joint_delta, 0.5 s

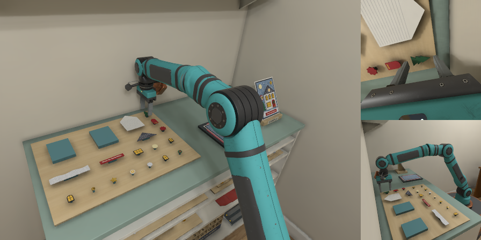R joints 26 31 71 0 78 86, 861 -399 826, 0 0 -100, 92 -38 0, 63. Camera 247 365 1417, 40 -73 -55, -85 -52 8

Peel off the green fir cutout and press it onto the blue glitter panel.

R500503507500490498500
